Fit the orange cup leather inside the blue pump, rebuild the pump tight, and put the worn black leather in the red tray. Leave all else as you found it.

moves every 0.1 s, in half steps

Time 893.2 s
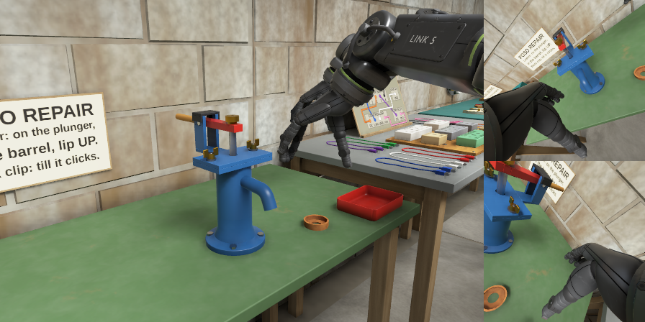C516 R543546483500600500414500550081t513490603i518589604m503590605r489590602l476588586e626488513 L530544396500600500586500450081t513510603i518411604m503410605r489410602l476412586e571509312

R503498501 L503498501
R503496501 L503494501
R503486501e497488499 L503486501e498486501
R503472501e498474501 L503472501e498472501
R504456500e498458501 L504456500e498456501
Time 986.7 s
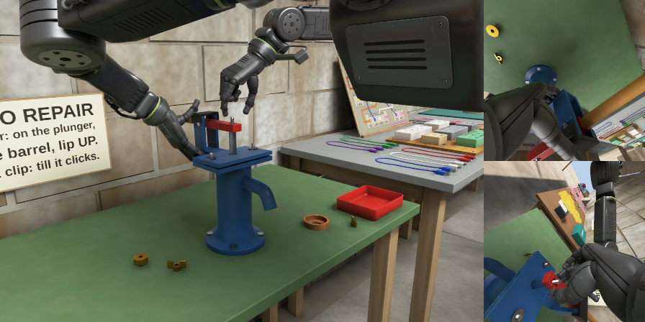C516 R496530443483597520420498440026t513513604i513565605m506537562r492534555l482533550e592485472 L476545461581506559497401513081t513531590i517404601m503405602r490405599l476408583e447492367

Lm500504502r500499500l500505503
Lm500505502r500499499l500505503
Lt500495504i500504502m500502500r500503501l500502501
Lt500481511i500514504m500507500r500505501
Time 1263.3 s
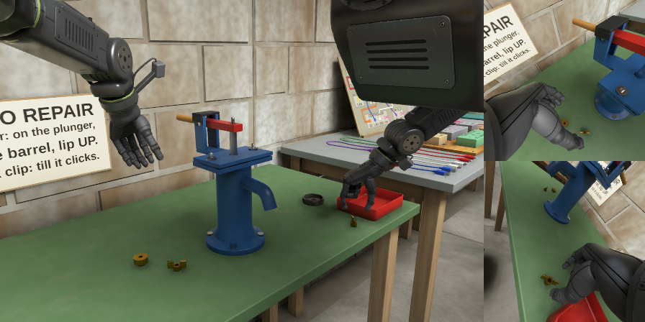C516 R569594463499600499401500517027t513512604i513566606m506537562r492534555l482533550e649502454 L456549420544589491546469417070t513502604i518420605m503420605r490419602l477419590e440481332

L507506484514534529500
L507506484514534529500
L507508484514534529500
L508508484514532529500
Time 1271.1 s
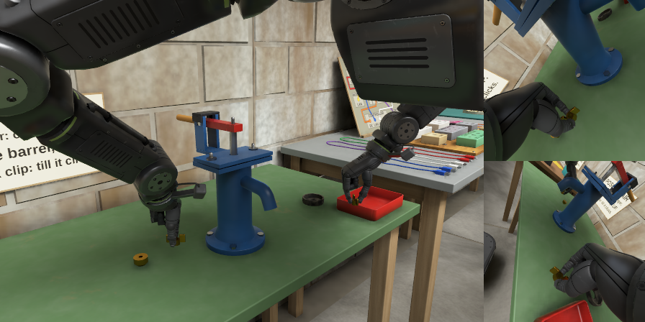C516 R568586463500600501400500498003t513528604i513549605m506538553r492534548l482534543e643492461 L464586415500600500505500400004t513474604i514453605m505462552r491465547l482465543e444500335

R500374496e560450471 L504374498t501485495i502514494r500499499
R498372494r500501499l500501499e557460466 L504372498
R491372495e546464470 L505372502
R481374495e529464482 L507374506
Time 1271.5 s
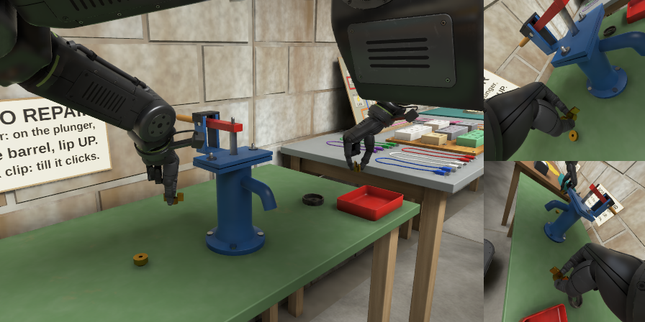C516 R567565463500600501400500498003t513528604i513549605m506538552r492535547l482535543e653484456 L465564415500600500505500400003t513473604i513453605m505462552r491464547l482465542e441488330

R463382494 L514378514
R442392491500502500500 L523382525
R423410491500506500500 L538400545e493466542
R404430488500510500500 L555430566500498500500e493478577
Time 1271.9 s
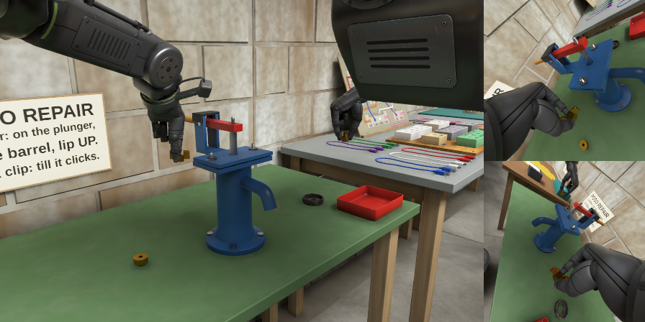C516 R557547461500600501400500500003t513528604i513549605m506538552r492535547l482535542e651479457 L469546421500600500505500400003t513473604i514453605m505462552r491464547l482465542e440481330

R389452487498512501500 L566462577e498490605
R380470487498514501500 L568488580e503500611
R377486486500514500500 L557506565500498500500
R375496485501512502500 L539518542
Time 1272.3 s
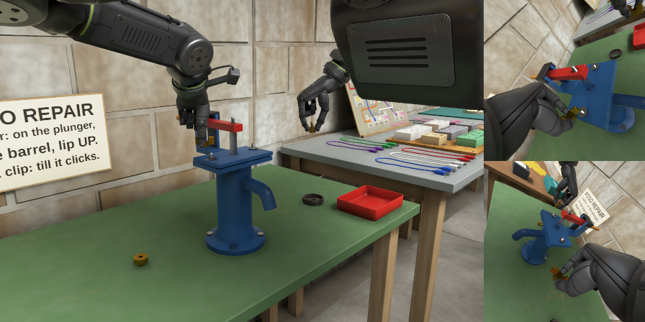C516 R536542460501600500400501508003t513528604i513549605m506538552r492535547l482535542e634478468 L479544434500600499506499400003t513473604i514453605m505462552r491464547l482465542e440480347

R374500483501512502500 L521520519
R374502483501512502500 L509514505
R378504483501512502500e372514516 L504506500502500499500
R388504486501510502500e384512507 L502500499
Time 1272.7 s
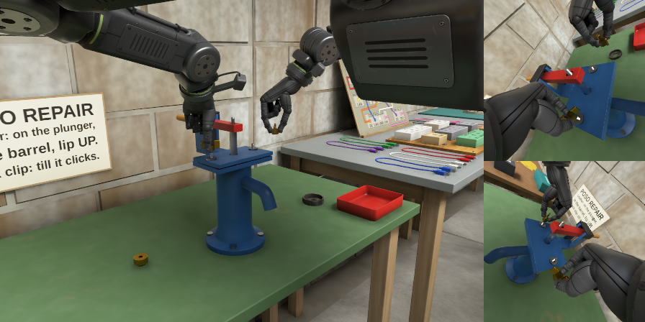C516 R515543457501600500401501515003t513528604i513549605m506538552r492535547l482535542e611480473 L481546435500600500506500400003t513473604i514453605m505462552r491464547l482465542e441482352

R411510489501508502500e405510500
R441520494
R471522497
R490516497501502502500
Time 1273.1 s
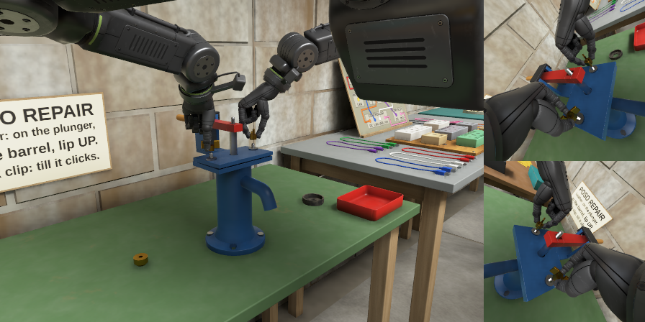C516 R505546456501600500402501517003t513528604i513549605m506538552r492535547l482535542e598482473 L481546435500600500506500400003t513473604i514453605m505462552r491464547l482465542e441482352

R499506498
hold
hold
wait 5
R504498498 L504498498t503486495
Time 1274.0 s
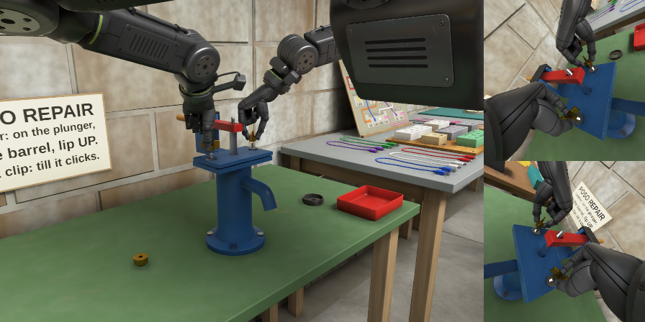C516 R505546456500600500402500518003t513528604i513549605m506538552r492535547l482535542e598483473 L481546435500600500506500400003t513473604i514453605m505462552r491464547l482465542e441482351

hold
hold
Lt500490497
Lt499495499i501506498
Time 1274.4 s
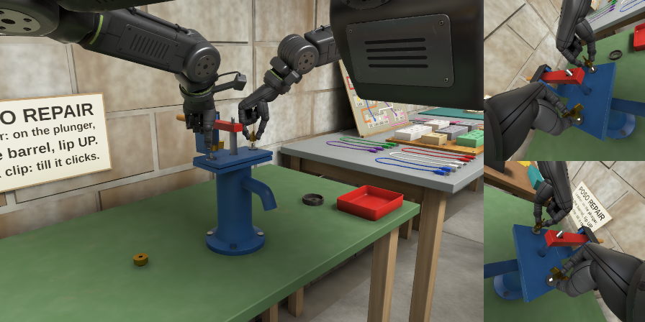C516 R505546456500600500402500518003t513528604i513549605m506538552r492535547l482535542e598483473 L481546435500600500506500400000t514469603i514457604m505462552r491464547l482465542e441482352

Lt499499500i500502500
Lm500500501r500500501l500500501
R502502499 L504502498t500497499i501504499m500500502
R503504497 L508504499t500496499
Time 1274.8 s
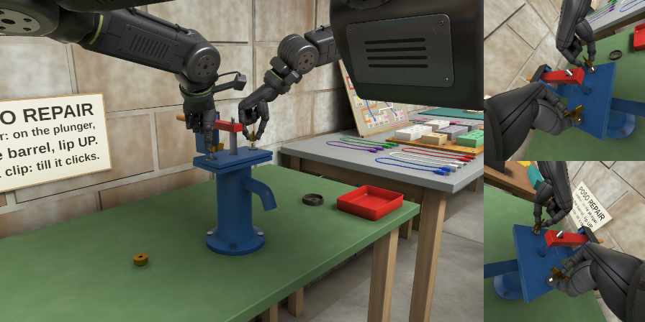C516 R505546456500600500402500518003t513528604i513549605m506538552r492535547l482535542e598483473 L481546435500600500506500400000t513470603i514456605m505462553r491464548l481465543e441482352

R503506497 L509506501r500500501l501500501
R503506497 L506506500
R501506497 L504506500
R502506499 L502506499
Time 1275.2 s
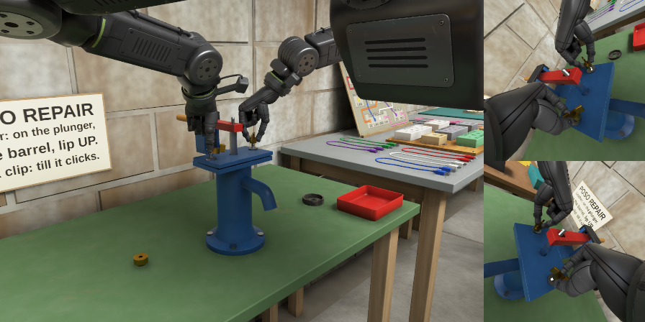C516 R505547456500600500402500518003t513528604i513549605m506538552r492535547l482535542e598484473 L482547435500600500506500400000t513470604i515457605m505462554r492464549l482465544e441483352

Lt501496499
R502502499 Lt501495499i500505498
Lt502493498i501507497
Lt502492498i501508497m500500499r500500499l500500499
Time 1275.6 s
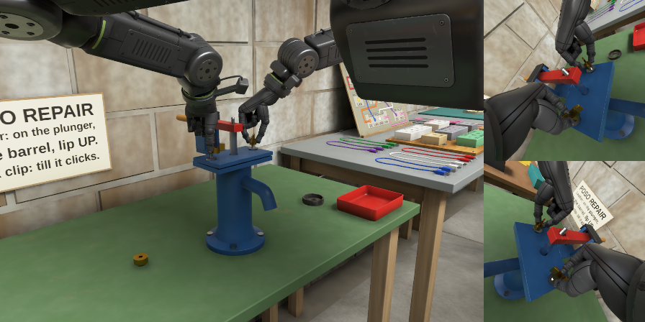C516 R505548456500600500402500518003t513528604i513549605m506538552r492535547l482535542e598484472 L482548435500600500506500400000t513470604i514457604m505462554r492464549l482465544e441483352

Lt502490497i502509497
Lt502489496i502510496
Lt502488496i502512495m500500499r500499499
Lt502490497i501510496
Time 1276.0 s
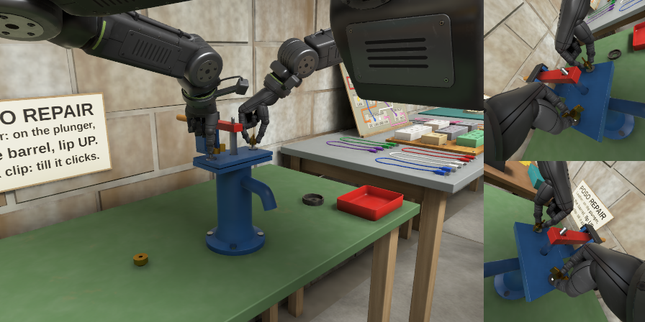C516 R505548456500600500402500518003t513528604i513549605m506538552r492535547l482535542e598485472 L482548435500600500506500400000t513469604i515457605m505462553r492464548l482465543e441484353

Lt502495499i500505498
Lt502496499i500504498m500500501
Lr500501501l500500501
Li500504498
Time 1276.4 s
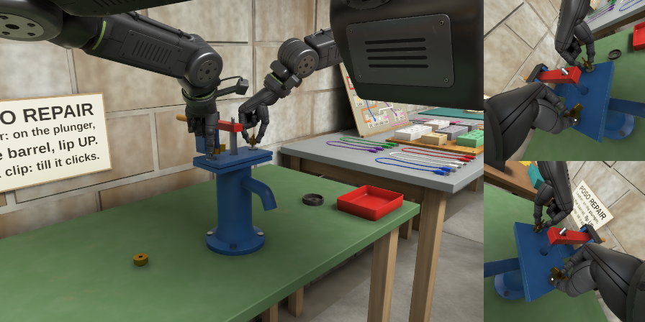C516 R505548456500600500402500518003t513528604i513549605m506538552r492535547l482535542e598484472 L482548436500600500506500400000t514470604i514457605m505462553r492464547l482465543e441484353

Lt500496498
R502502499 L502502499
R502504499 L502506499
R501508497 L501508497
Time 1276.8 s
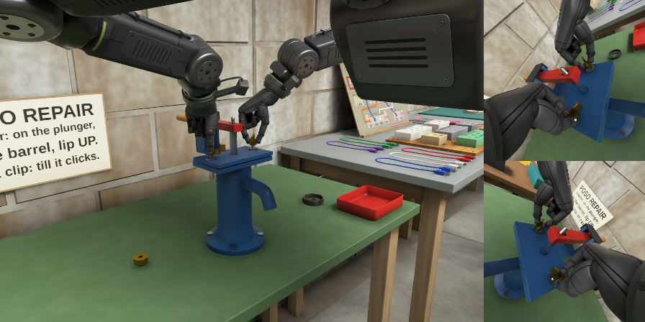C516 R505549456500600500402500518003t513528604i513549605m506538552r492535547l482535542e598485472 L482548436500600500506500400000t514470604i514457604m505462554r492465548l482465544e441484353

R501508497 L501508497t501495499m500501501
Lt501494499i501505499
Lt501492498i501506498
Lt501491497i501508497m500499499r500500499
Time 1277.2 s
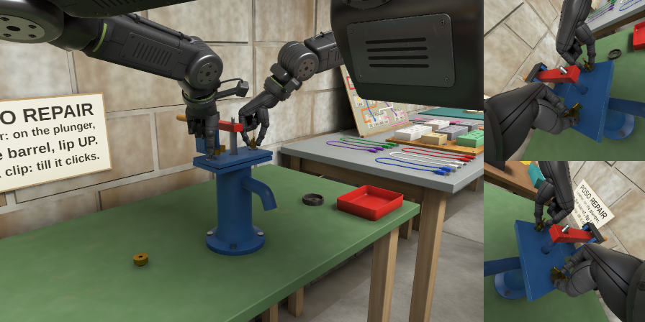C516 R505550456500600500402500518003t513528604i513549605m506538552r492535547l482535542e598485472 L482549436500600500506500400000t514470604i514457605m506463555r492465548l482465544e441484353

L501506497t501490497i502510496r500499499l500500499
Lt501489496i502511495
Lt501487496i502512495m500500499
hold
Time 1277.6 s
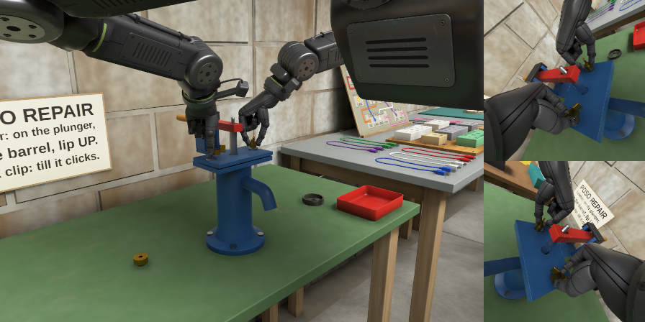C516 R505550456500600500402500518003t513528604i513549605m506538552r492535547l482535542e598486472 L482549436500600500506500400000t514469604i514458605m506462553r492464547l481465543e441484353

hold
L499496498
L497488497
L488488496
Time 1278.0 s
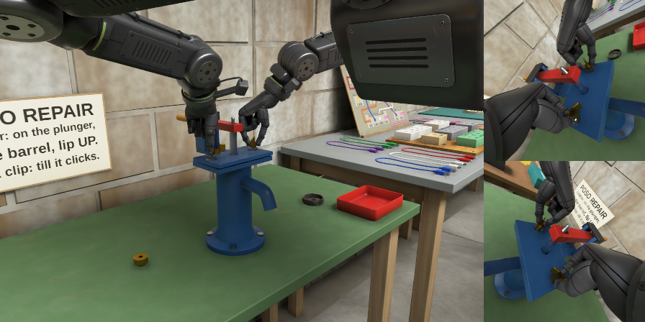C516 R505550456500600500402500518003t513528604i513549605m506538552r492535547l482535542e598486472 L482548435500600500506500400000t514469604i514457605m506462553r492464547l481465543e441484352

L481492495
L481496497
Lt501493497i502509496
Lt501496499i501505498
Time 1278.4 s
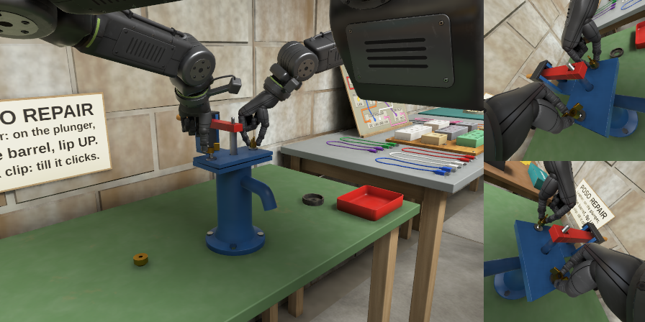C516 R505550456500600500402500518003t513528604i513549605m506538552r492535547l482535542e598485472 L479548435500600500506500400000t514469604i514457605m506462553r492464547l481465543e441483351

Lm500500501
Lr500501501l501500501
Lt500495498
hold
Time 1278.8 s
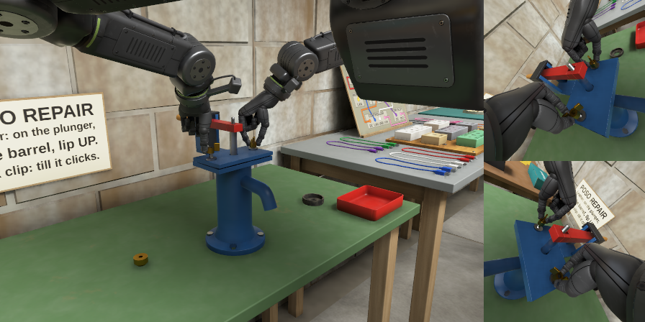C516 R505550456500600500402500518003t513528604i513549605m506538552r492535547l482535542e598485472 L479547435500600500506500400000t514470604i514457605m506462554r492465548l482465544e441483350

Rt502513496r499501500
hold
hold
L501500497
L501502497
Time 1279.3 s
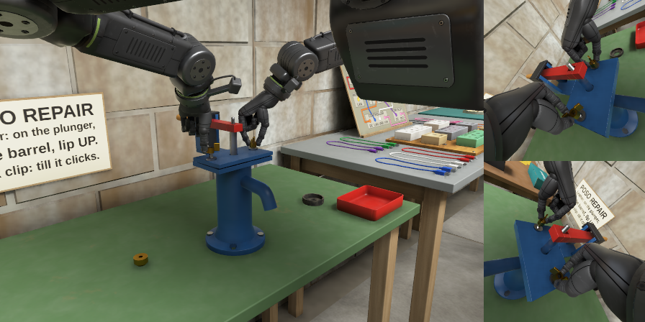C516 R505550456500600500402500518003t513528604i513549605m506538552r491536547l482535542e598485472 L479548435500600500506500400000t514470604i514457605m506462554r492465548l482465544e441483350

hold
L502504499
hold
hold
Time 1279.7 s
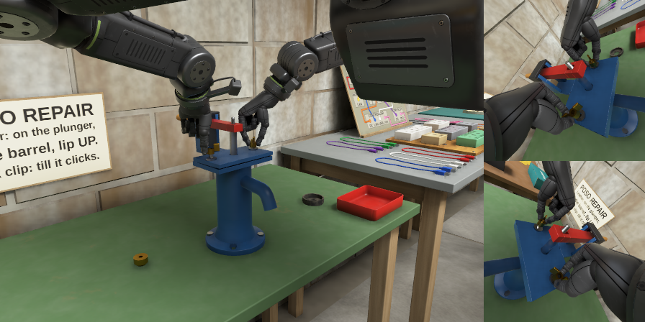C516 R505550456500600500402500518003t513528604i513549605m506538552r491536547l482535542e598485472 L479548435500600500506500400000t514470604i514457605m506462554r492465548l482465544e441484351

hold
hold
hold
L503496497
L504494498
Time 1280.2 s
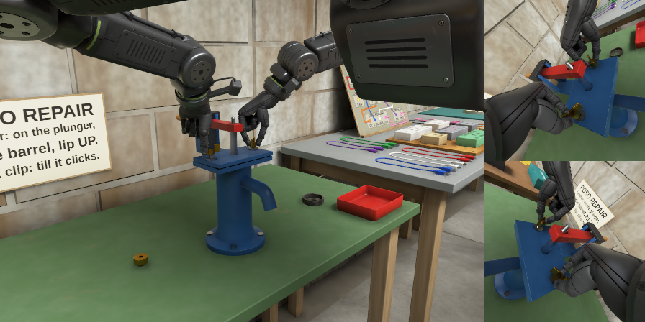C516 R505550456500600500402500518003t513528604i513549605m506538552r491536547l482535542e598485472 L479548435500600500506500400000t514470604i514457605m506462554r492465548l482465544e441484351

hold
L504496498
L504500498
L504502498
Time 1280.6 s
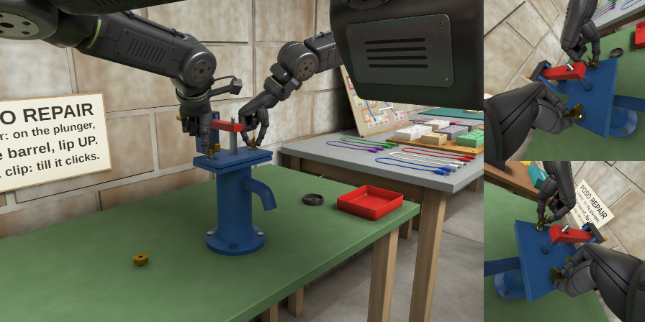C516 R505550456500600500402500518003t513528604i513549605m506538552r491536547l482535542e598485472 L479548435500600500506500400000t514470604i514457605m506462554r492465548l482465544e441483351

L502504499
L501504497
hold
L501502497
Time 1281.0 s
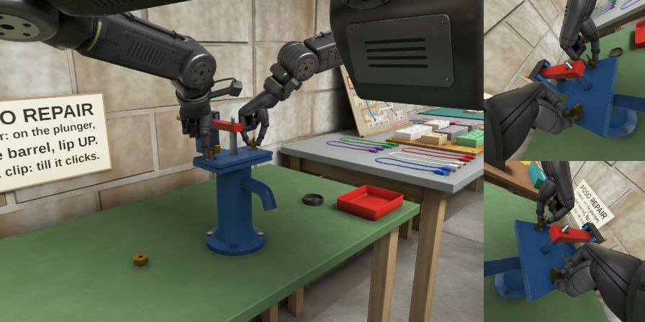C516 R505550456500600500402500518003t513528604i513549605m506538552r491536547l482535542e598485472 L479549435500600500506500400000t514470604i514457605m506462554r492465548l482465544e441484351

hold
hold
hold
hold
hold
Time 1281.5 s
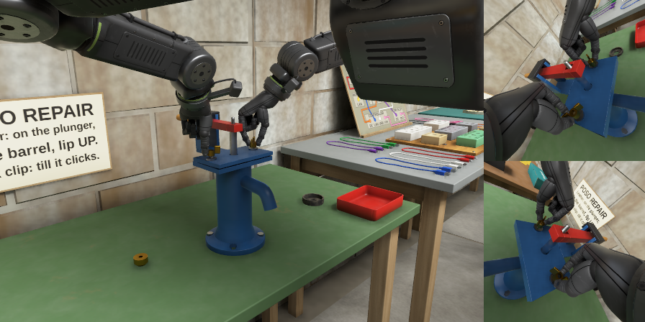C516 R505550456500600500402500518003t513528604i513549605m506538552r491536547l482535542e598485472 L479549435500600500506500400000t514470604i514457605m506462554r492465548l482465544e441484351

L504502498
Rt503514495 L504504498
L502504499
hold
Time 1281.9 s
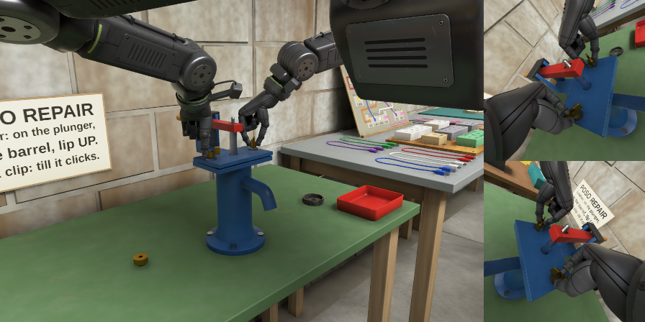C516 R505550456500600500402500518003t513528604i513549605m506538552r491536547l482535542e598485472 L479550435500600500506500400000t514470604i514457605m506462554r492465548l482465544e441484351

Lt502495499i501506498m500501501
Li500505498
Lt501495499
hold
Lt501494498
hold
Rt501507498i501493498 Lt500497499i500503499
Rt500501500i500499500 Lt500501500i500501500
Rt500499500i500501500 Li500499500
Rt500499500i500501500 Lt500502500i500498500
Rt500498500i500502500 Lt500502500i500498500
Rt501498500i500502500 Lt500503500i499497500
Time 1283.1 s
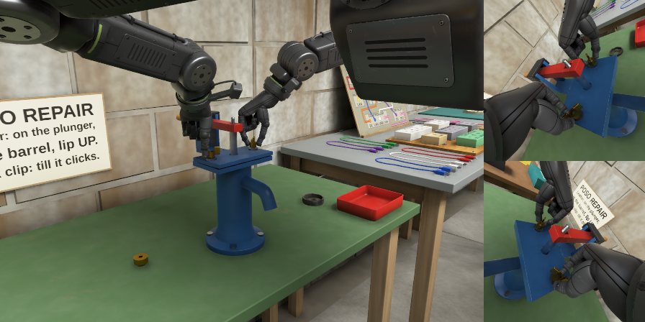C516 R505550456500600500402500518007t513525604i513551606m506538552r491536547l482535542e598485472 L479550435500600500506500400000t514472604i514455605m506463555r492465548l482465544e441484351

Rt500492500i499509500m500499504r500499503l500499503 Lt500508500i499489500m500500502r500501502l500501502
Rt500487500i500514500m500500504 Lt499513500i499484500m500500503r500502503l500502503
Rt499483500i499518500m500497505r501498504l501499505 Lt499517500i499480500m500500504r500502503
Rt499483500i500517500m499499506r500499504l501499502 Lt499519500i499481500m500499503r500502503l501502502
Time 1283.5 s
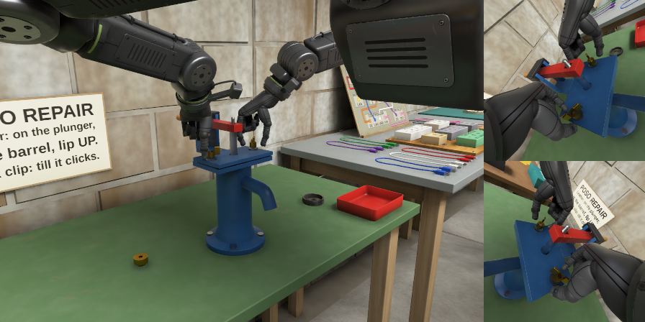C516 R505550456500600500402500518026t513513605i513565606m506537557r491535550l482534546e598485472 L479550435500600500506500400021t513484604i513439605m506463558r492466551l482467546e441484351

Rt500489500r500500503l500500501 Lt500515500i500485500m500500504r500500502l501501502
Rm500501504r500501503l500500501 Lt500508500i500491500r500500502
Rt500498500r500500502 Ll500500501
Rm500500501 Lm500500501r500500501l500500501
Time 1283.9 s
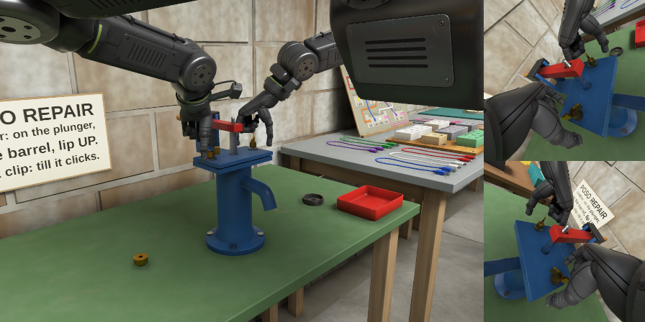C516 R505550456500600500402500518042t513502605i513576606m505537562r492534554l482533548e598485472 L479550435500600500506500400042t513498604i512424605m506463562r492467554l483468548e441484351

R509498501500498500500r500500501l500500501 L507498491500502500500r500500501
R522494502500494500500r500500501l500500501 L518494480500506500500
R533492502500490500500l500500501 L526492470500510500500r500499501l500499501
R535490501500488500500 L531490466500510500500e497488488
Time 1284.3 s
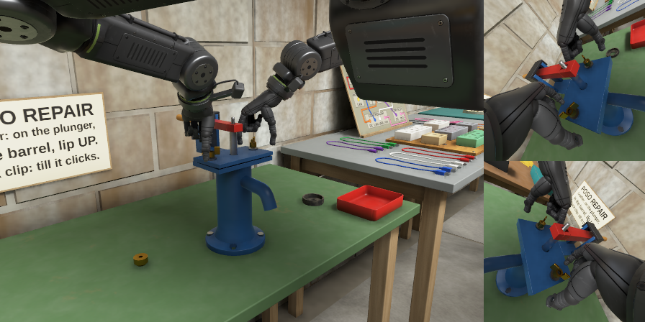C516 R507549457500600500401500516042t512502605i513576606m505536562r492534555l482533549e601485473 L481549434500600500504500400042t513498604i512424605m506463562r492467555l482468549e441484349

R534492503l501500501 L528492469500508500500e498492490
R528494506500494500500 L524494475
R525498507 L518496480
R520500507 L514498481
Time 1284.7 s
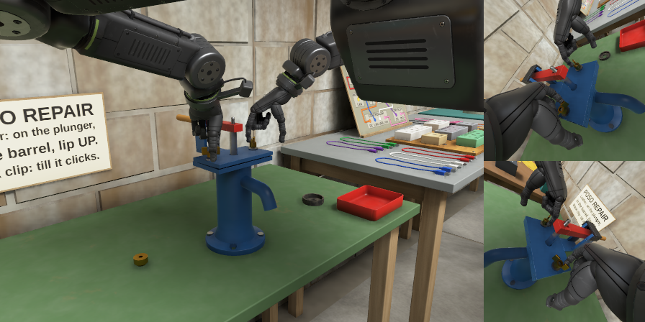C516 R512548458500600500401500511042t512502605i513576606m505536562r492534555l482533550e606483473 L485548428500600500500500400042t513498604i512424605m506463562r492466555l482467550e441484347

R521500504 L509500481
R522498500 L507500480
R524498495i500498500 L503500477
R524498490i500496500 L502498473i501505501
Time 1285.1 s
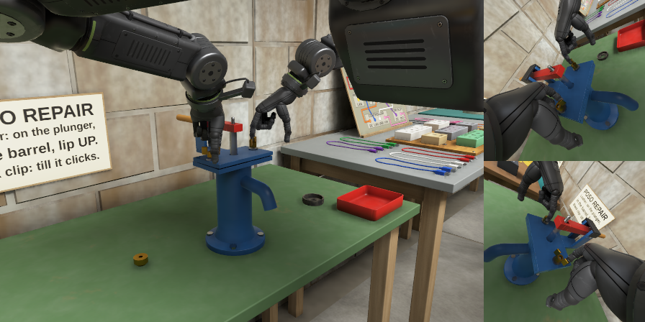C516 R515548458500600500401500511044t512502605i513580605m505536562r492534555l482533550e609483473 L486548425500600500500500400045t513498604i512419605m506463562r492466555l482467550e440484345

R522498485i500495500 L494498474i501506501
R517498478i500494501 L488498477i501507501
R508500473i500494501 L482500483i500508501
R500500470i501494501 L477500490i500509501
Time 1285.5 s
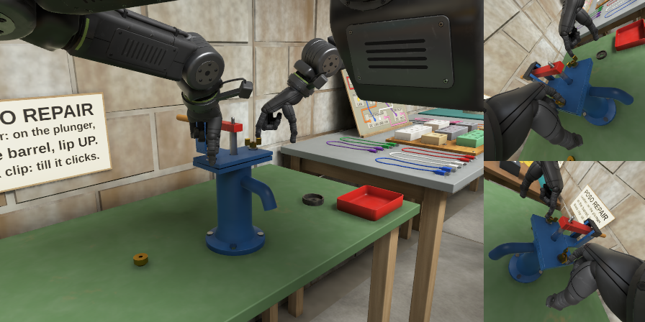C516 R518548456500600500401500511043t512502605i511578605m505536562r492534555l482533550e611484473 L485548422500600500500500400044t513498604i514421605m506463562r492466555l482467550e440484341

R492500471500500500500e481500501 L474500500
R487500473 L471500508500500500500i499505500
R479500476i502498500 L474500515i498503500
R475500482 L478500520i497501500
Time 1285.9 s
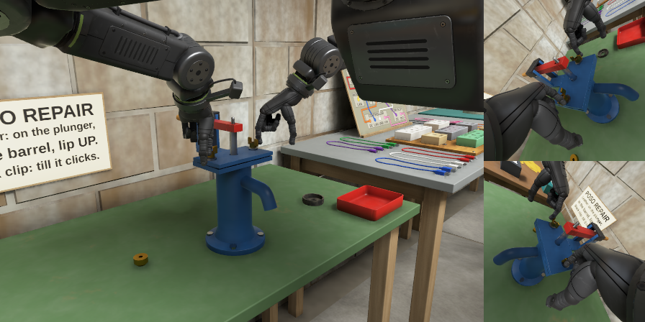C516 R517548452500600500401500512040t512502605i512572605m505536562r492534555l482533550e608484473 L481548423500600500499500400040t513498604i514429606m506463562r492466555l482467550e440483339

R471500488i502501500 L486500523i497498500
R471500497i502504500 L491500525i497495499
R474500504i502506500 L498500527i498493499
R477500514i501507500 L506500526i498492499
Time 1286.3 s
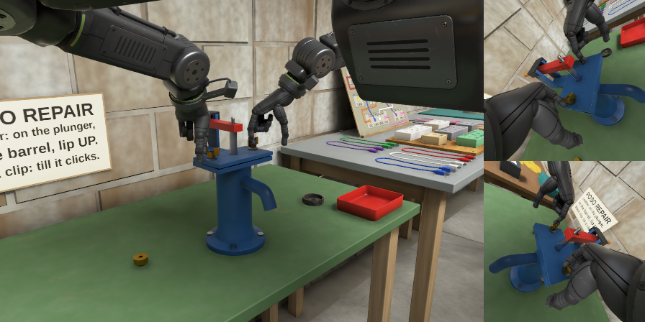C516 R512548451500600500401500511039t512502605i514571606m505536562r492534555l482533550e604485473 L479548427500600500499500400039t513498604i512431606m506463562r492466555l482467550e440483342

R484500519i500508500 L515500522i499491499
R493500525i499508499 L521500515i500491499
R504500526 L526500506i501492499
R513500525i498505499 L530498499i502494499
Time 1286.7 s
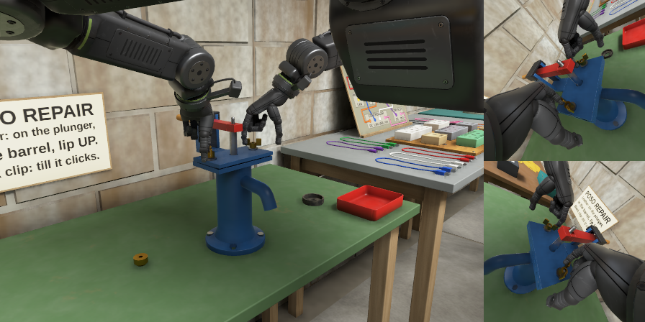C516 R510549454500600500401500511043t512502605i515577605m505536562r492534555l482533550e603484473 L481549429500600500500500400043t513498604i510423605m506463562r492466555l482467550e440484346

R518498523 L531498492e501496513
R523498519 L529498486i503498500e500498506
R528498515i497499500 L524498479i503500501
R531498507i497497500 L518498475i503502501
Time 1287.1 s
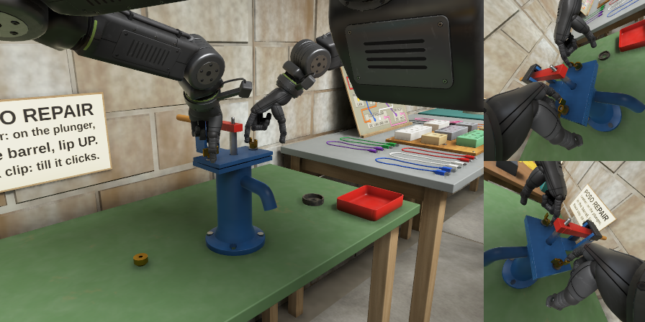C516 R513549458500600500401500511045t512502605i514582605m505536562r492534555l482533550e607483473 L485548428500600500500500400046t513498604i512417604m506463562r492466555l482467550e441484347

R530498499i497495500 L510500472i502505501
R527498491i498494500 L501500471i502506502
R522500485i500493501 L494500474i501507502
R517500478i501493501 L486500477i501509502
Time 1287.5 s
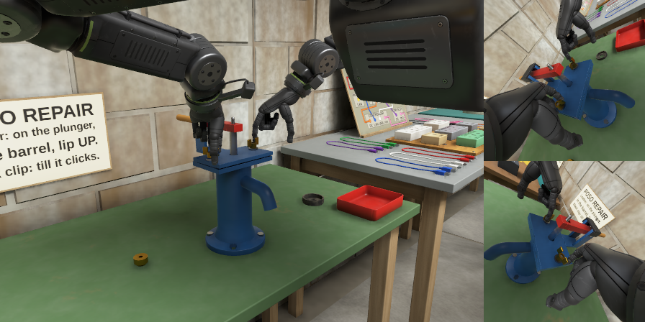C516 R517548458500600500401500511045t512502605i511581604m505536562r492534555l482533550e611484473 L486548424500600500500500400046t513498604i514417605m506463562r492466555l482467550e440484343

R512500478 L487500484i500510501
Ri502493501 Li499509501
Li499508500
Ri502495501 Li498506500
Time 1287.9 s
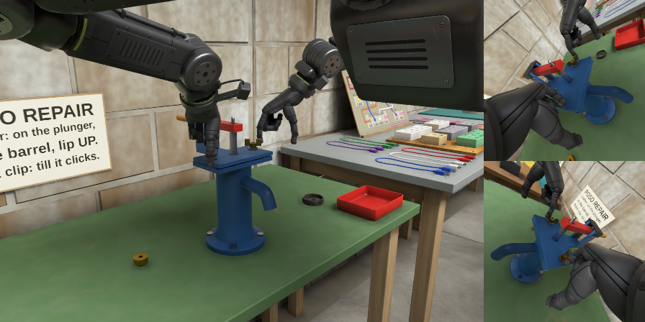C516 R518549455500600500401500511042t512502605i511575605m505536562r492534555l482533550e611484472 L484549422500600500499500400042t513498604i515425606m506463562r492466555l482467550e440484340

Ri502497501 Li498504500
Li498502500
Li498500500
Ri502499500 Li498499499
